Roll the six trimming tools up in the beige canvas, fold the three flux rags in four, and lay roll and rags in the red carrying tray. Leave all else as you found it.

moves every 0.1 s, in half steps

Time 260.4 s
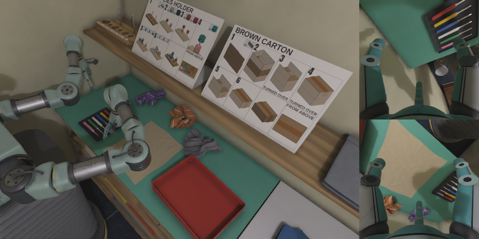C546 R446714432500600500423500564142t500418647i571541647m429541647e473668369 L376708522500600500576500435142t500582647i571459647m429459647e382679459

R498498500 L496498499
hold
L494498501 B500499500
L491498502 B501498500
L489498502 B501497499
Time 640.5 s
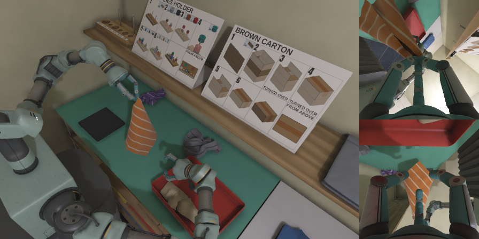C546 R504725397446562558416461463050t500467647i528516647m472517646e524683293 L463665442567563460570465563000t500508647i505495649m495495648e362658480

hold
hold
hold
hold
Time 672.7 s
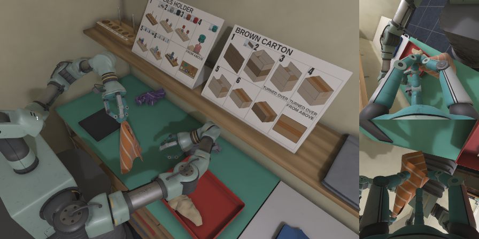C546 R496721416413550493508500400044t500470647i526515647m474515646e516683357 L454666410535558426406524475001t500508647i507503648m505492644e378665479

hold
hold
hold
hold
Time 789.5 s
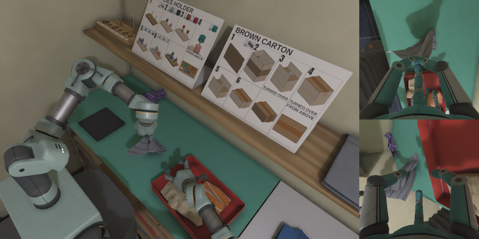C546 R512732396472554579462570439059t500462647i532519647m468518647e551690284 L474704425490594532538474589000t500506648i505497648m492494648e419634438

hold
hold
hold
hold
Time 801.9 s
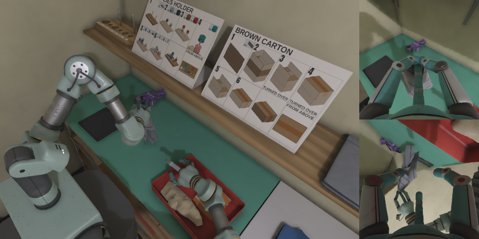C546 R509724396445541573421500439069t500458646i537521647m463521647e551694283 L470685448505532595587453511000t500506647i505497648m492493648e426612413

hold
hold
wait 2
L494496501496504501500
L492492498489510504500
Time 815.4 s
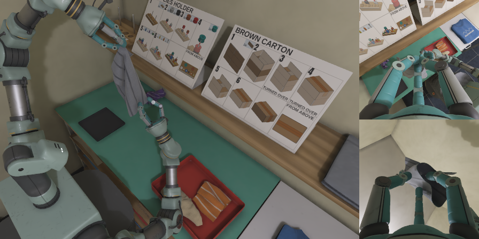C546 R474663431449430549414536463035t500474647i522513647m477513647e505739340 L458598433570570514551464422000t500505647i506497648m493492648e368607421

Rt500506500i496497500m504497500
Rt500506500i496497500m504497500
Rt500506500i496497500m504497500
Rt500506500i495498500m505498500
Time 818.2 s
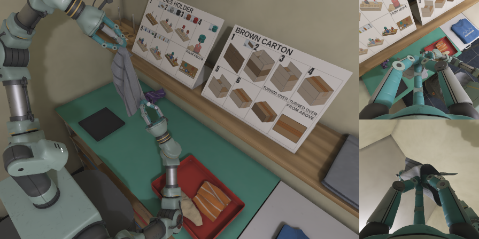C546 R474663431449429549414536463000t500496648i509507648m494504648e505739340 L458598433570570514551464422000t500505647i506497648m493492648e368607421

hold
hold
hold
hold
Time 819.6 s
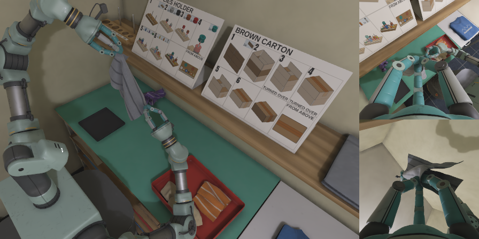C546 R478669429441444559419541458000t500496648i509507648m494504648e519733332 L452610440574566507542461418000t500505647i506497648m493492648e358619431

R524524483477502475500 L466574536499516494500
R522522484475502474500 L468574536499516494500
R522520484474502476500 L468576536499516494500
R519518486476500477500 L470576535499516494500
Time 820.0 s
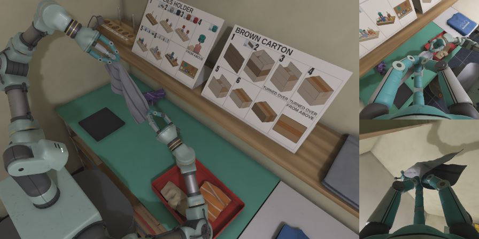C546 R481673427436459565424545453000t500496648i509507648m494504648e532723324 L448621446577564501534460415000t500505647i506497648m493492648e351632437

R519516488476500477500 L470578535499514494500
R517514487476500477500 L473578533499514494500
R515512489477502475500 L473580533499514494500e463568513
R513512488476502477500 L475580532499514494500e465564509
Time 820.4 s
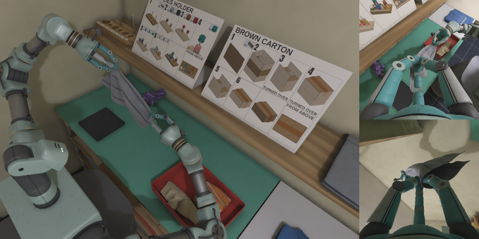C546 R484677426431479570431548446000t500496648i509507648m494504648e541710319 L443635452579561493525458413000t500505647i506497648m493492648e344644441

R512510490476502477500 L477582530499514494500e466562505
R510508492476502477500 L480582528500514492500
R509508494476502477500 L480582528499516494500
R507506495476500477500 L482584527499516494500
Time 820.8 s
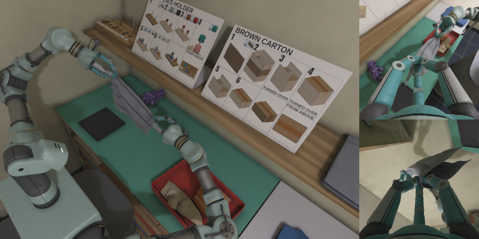C546 R486680425431498572437549441000t500496648i509507648m494504648e546695316 L439649458581557486516457411000t500505647i506497648m493492648e338654441

R507506495476500477500 L482584527501514494500
R505504497476500477500 L484584525502514492500
R501504496477502475500 L485584523500514492500
R498502498475502472500e495390513 L487584524500516492500
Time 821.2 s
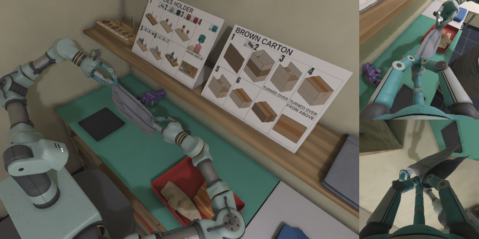C546 R487682425432516571443549434000t500496648i509507648m494504648e548680316 L437663462582554480506457410000t500505647i506497648m493492648e335663441

R498500500473502472500 L489586524500516492500
R498500502475502474500 L491586523499516494500
R497504504478502477500 L492588521499514494500
R497510504485502485500 L496588518
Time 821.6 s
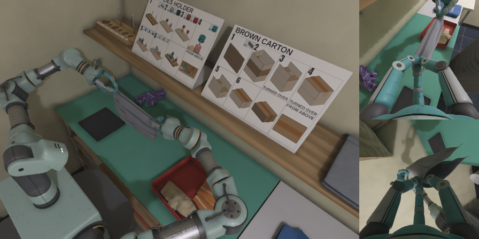C546 R486683425436536568449547428000t500496648i509507648m494504648e546663318 L435678466581551472496456410000t500505647i506497648m493492648e334668441

R499518504 L499586514
R501534504 L501586513e504510503
R503550507498500498500 L502586511
R506570509 L504586511
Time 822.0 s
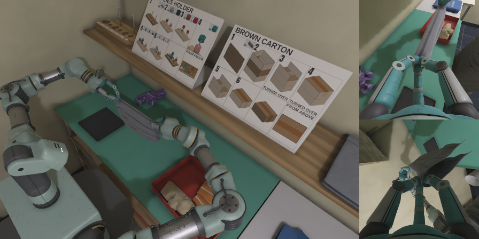C546 R487688427438541567450546426000t500496648i509507648m494504648e546662320 L435692469581550470494456411000t500505647i506497648m493492648e333671441

R508586512 L504588511
R509600514 L504590511
R511608517 L504586511
R511600515 L504574509
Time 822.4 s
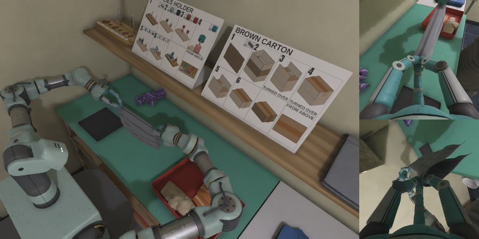C546 R488702429438541567451546426000t500496648i509507648m494504648e546673323 L436705471581550470494456411000t500505647i506498648m493492648e334673442

R510584510 L505556505
R507552506 L504534501
R502526500
hold
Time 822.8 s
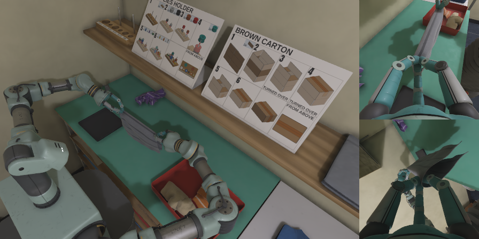C546 R489715431438541567451546426000t500496648i509507648m494504648e545682324 L437715472581550470494456410000t500505647i506497648m493492648e336675443

hold
hold
hold
hold
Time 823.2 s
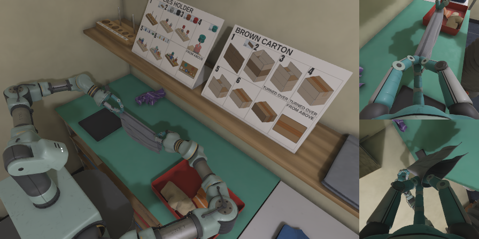C546 R489715431438541567451546426000t500496648i509507648m494504648e545682324 L437715472581550470494456410000t500505647i506497648m493492648e336675443

L500494498
hold
hold
hold
hold
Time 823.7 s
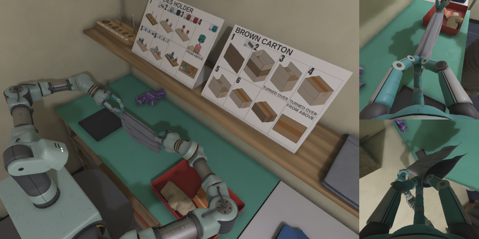C546 R489715431438541567451546426000t500496648i509507648m494504648e545682324 L437715472581550470494456410000t500505647i506497648m493492648e336675443

R507502506 L507502508
R513508517 L514508519
R521516529 L522516531
R523524537 L525524538
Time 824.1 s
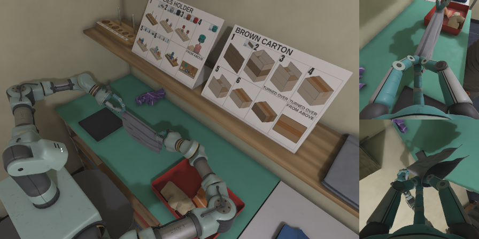C546 R491717434438541567451546426000t500496648i509507648m494504648e544684326 L439716475581550470494456410000t500505647i506497648m493492648e339675445

R521528535 L523528535
R515530528 L519530528
R509532514 L511530517
R503532505502500498500 L503532505504500501500e521508508
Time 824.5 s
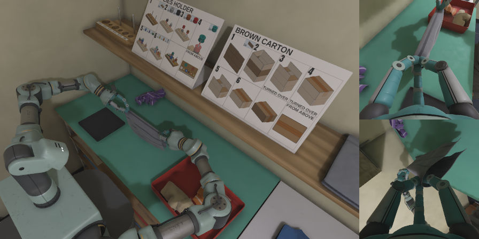C546 R494722439438541567451546426000t500496648i509507648m494504648e542689330 L442722481581550470494456411000t500505647i506497648m493492648e346676448

R494534491504496493500 L494532491508498502500e502504500
R486534481507494485500 L484534478512498502500
R477534471508490479500 L478532469516496503500
R474532466511488476500 L473532464518498504500
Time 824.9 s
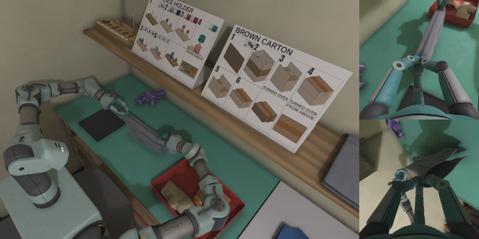C546 R492728438439543566456551426000t500496648i509507648m494504648e541692330 L440728479581552474495460408000t500505647i506498648m493492648e343677447

R472526466512486474500 L473528464520500502500
R472524466514486472500 L475524464520502500500
R474520466514486470500 L475520464520506500500
R474518466517484469500 L474516466518508500500
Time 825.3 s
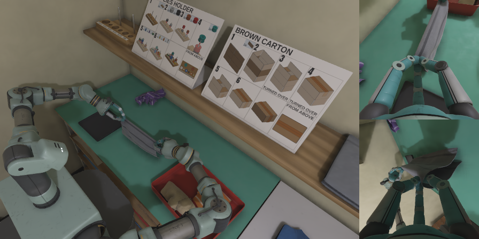C546 R488733433441548565470562427000t500496648i509507648m494504648e543690328 L436733474581555479495471404000t500505647i506498648m493492648e336678443

R474516466517484469500 L474514466520510500500
R473516464515484468500 L474516466520510500500
R473516464515482468500 L473516464520510500500
R470516465513482468500 L473518464520512500500
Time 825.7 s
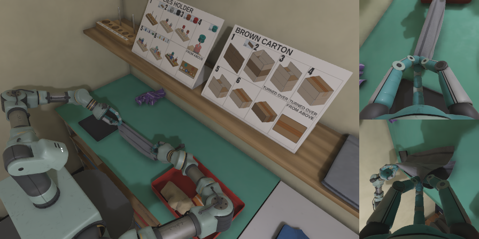C546 R484736427444552564489572431000t500496648i509507648m494504648e543685327 L432736469580557481490482402000t500505647i506498648m494492648e331679440

R470520465511482468500 L473520464520512502500
R470520465510482469500e486432530 L473520464522512504500
R472520466508482471500 L474520466522510504500
R470520467508482473500e454388562 L476518466521510506500
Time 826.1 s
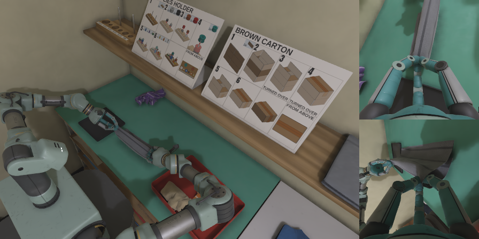C546 R479740422447558562508576436000t500496648i509508648m494504648e542674331 L427740463578561483484493402000t500505647i506498648m494492648e326679436

R468520467506482473500e420356588 L474520466519510506500
R471520463504482470500e401358594 L474522466519510506500
R475522462504482470500e401392583 L473522464519510506500
R477524463502484470500e422432559 L473524464519510508500
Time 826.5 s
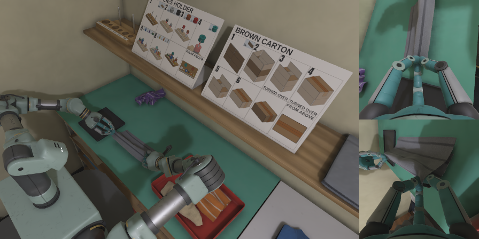C546 R474744418450564558527575440000t500496648i509508648m494504648e528652345 L423744458575565486478503402000t500506647i506498648m494492648e322680433

R477524463502486472500e446466542 L473524462519510508500
R475526464501486474500e463488531 L475524462518510510500
R473526464499486475500e472496525 L473524462517510508500
R471526463499486475500e475500523 L473524464516510510500
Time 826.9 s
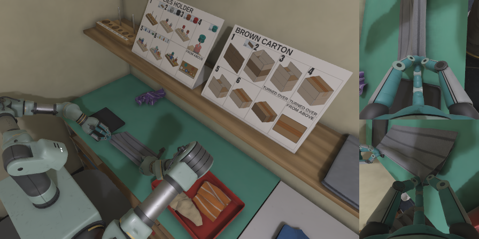C546 R470749412456571555543570443000t500496648i509508649m494504648e521647351 L419748453571570488473512405000t500506647i506498648m495492648e319681430

R472524468499488477500e477502522 L474522468515508507500
R477520471498490481500e477500520 L479518473511506506500
R486514479e487504514 L486512481507504504500
Re492504509 L492504488
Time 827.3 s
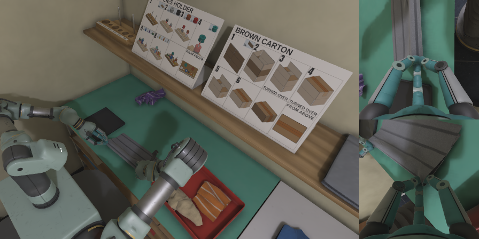C546 R466753408461576552553565445000t500496648i509508649m494504648e517647354 L415752448568572490468517407000t500506647i506498648m495492648e316681427

hold
hold
hold
R499498496 L498498498
R497500495t500525483i468479473m530482474 L497502495t500475483i469516473m529522473
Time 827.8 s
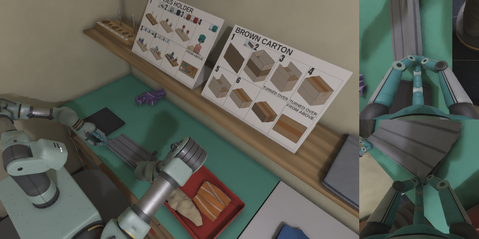C546 R466753407461576551554564445000t500496648i509508649m494504648e517647355 L415753448568573491468518407000t500506647i506498648m495492648e316681427

R497504493t500513491i480486486m518489486 L497504495t500486491i482509486m517515486
R497504493t500493498i500497496m498501497 L497504493t500506498i503497497m496503497
R499504494t500486499i507501498m491505498 L497502495t500512499i509493499m490499498
R499500496t500485499i508503498m489507499e502506500 L499500496t500513500i510491500m488499499
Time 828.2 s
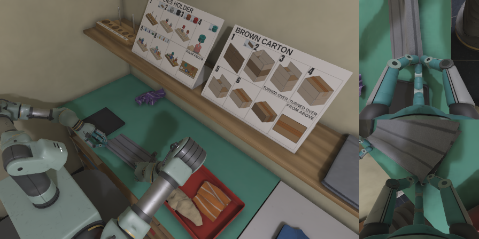C546 R466754407461577551554564445010t500487646i512506646m489506646e516648355 L414754447568573491468518407010t500514646i511495646m489493646e316681427

Rm492505501e504506499 Lt500508501i509492501m490498500
Rt500497501i503502501m497502501 Lt500502501i504497501m496499501
Rt500501501i500500501 Lt500499500i501500500m500500501
Li499501500
hold
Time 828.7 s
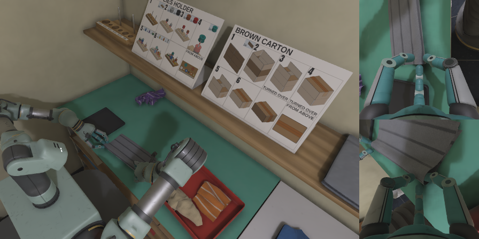C546 R466754407461577551554564445021t500481647i516509647m484509647e517648355 L414754447568573491468518407022t500518647i517490647m483491647e316681427

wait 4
R500498498
hold
hold
R503498495 L494496499
R504496491 L489496502m500499500
R509494486 L482494507
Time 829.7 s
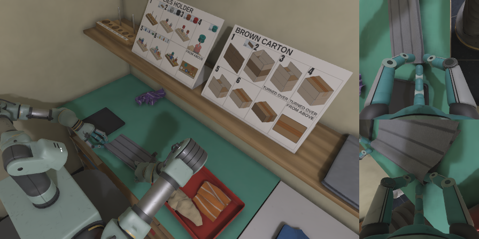C546 R466754406461577551554564445020t500482647i516509647m484509647e517648355 L413754447568573491468518407020t500518647i516491646m484491647e315681426

R512492484e515500487 L478494508
R514490482e520500482 L478492510e488506487
R514488482t500499500i501501500m499500500e521498480 L478490508t500501500i501500500
R514486482e519496479 L482488507
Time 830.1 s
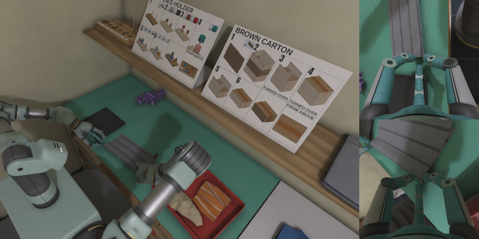C546 R468753404461576551554564445021t500481647i516509647m484509647e520648352 L410753450568573491468518407021t500519647i516491646m484491647e313681424

R516484483t500498500i502501500m498501500e519492477 L489486506500500502500t500502500i501499500m499499500
R518480483500502502500 L495480505499498504500t500501500
R519476486499504504500t500497500i503502500m498502500 L501472504496494507500t500502500i502499500m498499500
R521468488496508511500 L509458506493488513500
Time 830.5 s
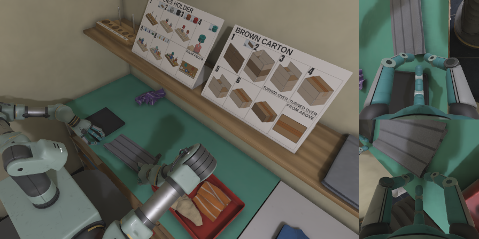C546 R471750402461576552552565444026t500479647i518510647m482510647e523646348 L409750451566574491469516406024t500521647i517490646m483490647e312682423

R522458490494512517500t500497500i503502500m497502500 L515446507488482520500t500502500i502499500m498499500
R524452491491516523500 L518438510484476525500
R526448493490518527500t500497500i503502500m497502500 L520434512482470529500t500502500i502499500m498499500
R526452493490520529500i502501500 L520438510482468529500
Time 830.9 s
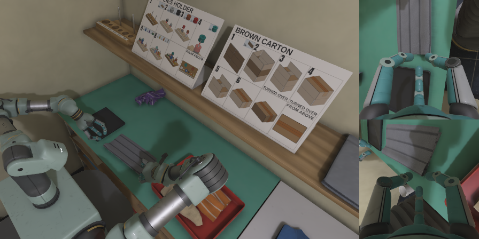C546 R474744401457574552541567438032t500476647i521512647m479512647e530645339 L411742452558581492478506403028t500522647i519489646m481489647e315680426

R527458496490520529500t500498500i502501500m498501500 L519446508482466527500t500502500i502499500m498499500
R527468496490518527500 L516460503483466523500
R527476497490516527500 L513472499486468519500
R527482497491516525500 L509482494487468516500
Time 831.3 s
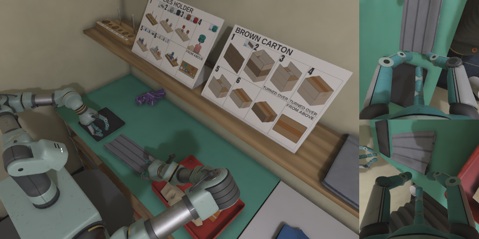C546 R479738400450569553521568430036t500474647i523513647m478513647e537647329 L413735454547588494499494400032t500524647i521488647m479488647e320679431

R527486496489516524500t500499500m499500500 L510486490489470514500
R527486497489514522500 L513490486489468512500
R527486497489514522500i501501500 L515490485489468512500
R527488497491514523500 L518490483489468512500
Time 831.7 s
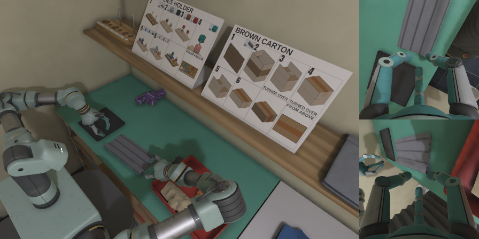C546 R484736400446566553507566425037t500473647i523513647m477513647e542652322 L415734452541591496518488402032t500524647i521488647m479488647e323678434

R529490498491514523500t500499500m499501500 L520490484489468512500m499500500
R529490498491512523500 L521492480490468510500
R531490500489512522500i501500500 L523492478492466511500
R531490500489512522500 L525492477492464511500
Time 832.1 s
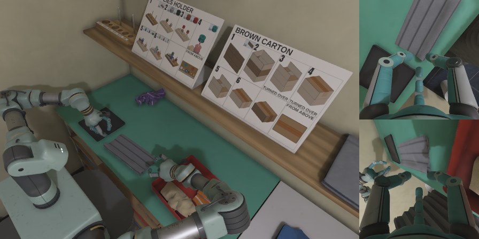C546 R488734400442561553493561421039t500472647i524514647m476514647e546657316 L419733449536593498536484408033t500524647i521488647m478488647e328677438

R530490502489514522500t500499500m499500500 L526492475492464511500
R530492502489512522500 L530492474492464511500
R530492502489512522500 L530494472492464509500t500501500i501499500
R532494503489512522500 L533494470494462509500e553486531
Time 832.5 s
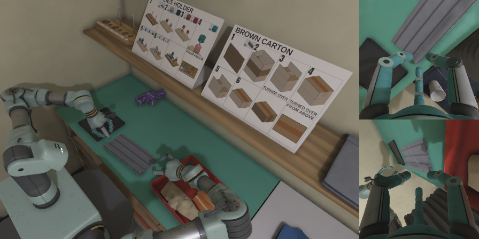C546 R493733401438557554480555419041t500471647i524514647m475514647e548661313 L423732446530595500555483418033t500525647i521488647m478488647e334676442

R532492505489512522500i501501500m499501500 L533494468494462509500e559482533
R532492505489512522500 L535494469496462509500
R532494505489510522500t500499500 L536494467496460509500m499499500
R534496505490510520500 L538496465496460507500
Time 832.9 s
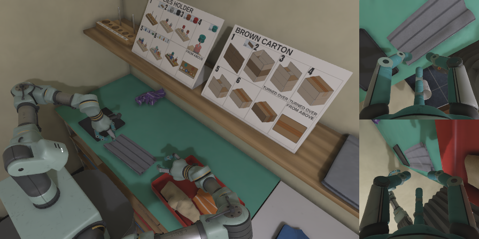C546 R498733402435553554468546417042t500471647i525515647m474515647e549665311 L429732441525597504572484433034t500525647i522487647m478487647e343673447

R534496505490510520500 L540496463498460508500
R533496507490510520500 L541496462498458508500
R533496507489510522500 L541496462501460506500
R529496506492508519500 L536496467501464506500
